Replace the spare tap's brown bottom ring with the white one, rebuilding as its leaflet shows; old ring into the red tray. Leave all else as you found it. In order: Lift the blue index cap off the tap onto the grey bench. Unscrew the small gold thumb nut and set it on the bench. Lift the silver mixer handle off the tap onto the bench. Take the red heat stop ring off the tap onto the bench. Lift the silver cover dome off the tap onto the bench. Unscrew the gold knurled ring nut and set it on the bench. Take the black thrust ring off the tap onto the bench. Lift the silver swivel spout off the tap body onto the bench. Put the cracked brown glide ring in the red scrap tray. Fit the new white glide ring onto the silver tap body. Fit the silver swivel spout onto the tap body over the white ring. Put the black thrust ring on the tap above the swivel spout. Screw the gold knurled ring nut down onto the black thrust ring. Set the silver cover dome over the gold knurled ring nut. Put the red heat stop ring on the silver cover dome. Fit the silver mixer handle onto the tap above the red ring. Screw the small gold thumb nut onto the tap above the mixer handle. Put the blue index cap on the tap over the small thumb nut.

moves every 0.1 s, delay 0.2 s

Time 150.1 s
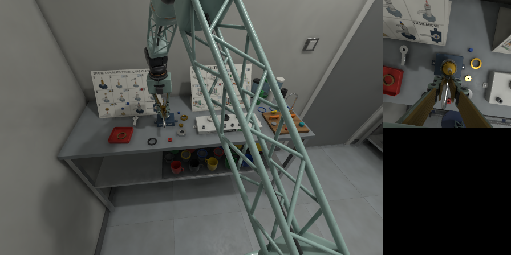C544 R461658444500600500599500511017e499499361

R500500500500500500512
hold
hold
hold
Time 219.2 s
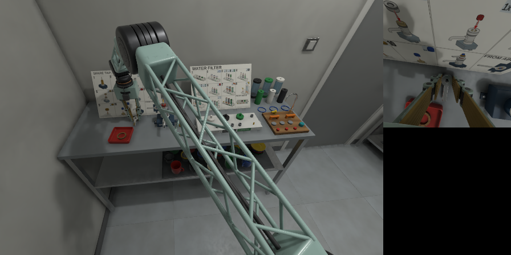C544 R409677460500600500599500510035e468541372

R500488500
R501474500
R506457499
R511450499
R518446498
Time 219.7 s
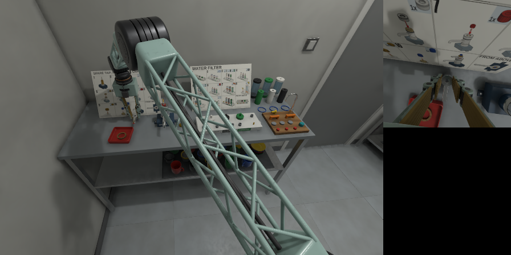C544 R409670460500600500599500511035e469538371

R524448498
R532453497
R537457497499499499500
R542462496
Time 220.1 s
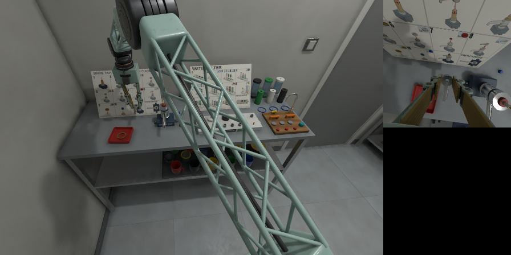C544 R418649459499600501599501511035e475522366

R546467496
R550473495
R552478495
R552485495
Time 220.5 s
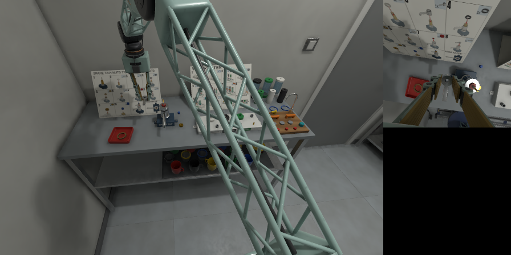C544 R435634457499600501599501511035e487506361

R547492496
R535501497
R521506498
R509506499
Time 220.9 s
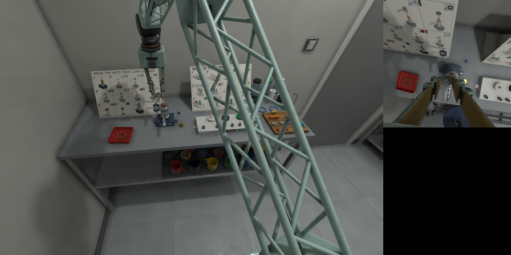C544 R456628455499600501599501511035e500494358

hold
hold
hold
R500506500
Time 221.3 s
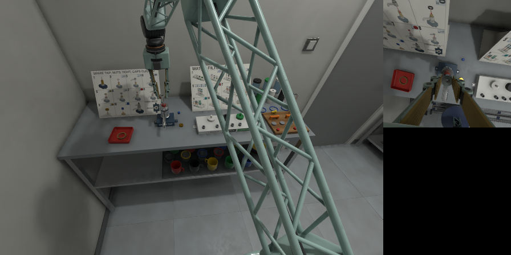C544 R459630455500600500599500511035e503493358

R500513500
R500520501
R500523500
R500521500
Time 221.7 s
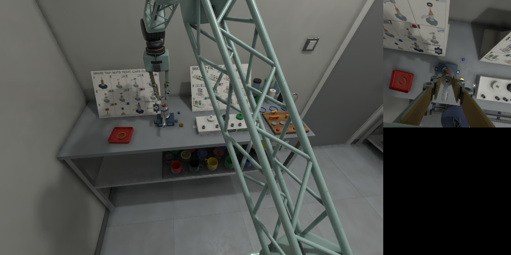C544 R459634455500600500599500511035e502495359

R500517500
R500508500
R500503500
hold
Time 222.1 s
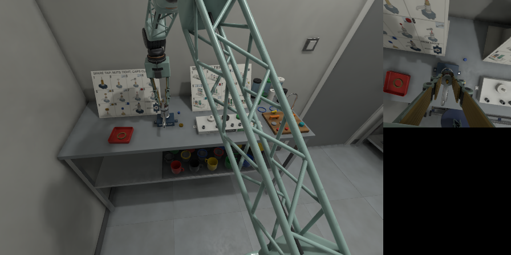C544 R459642455500600500599500511035e501498362

hold
R500501500500500500512
hold
hold
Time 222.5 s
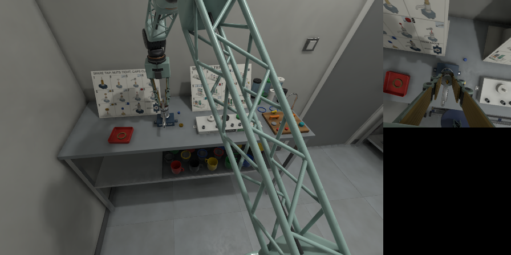C544 R459642455500600500599500511035e501498362

hold
R500493500
R500482500
R503471499500496500500
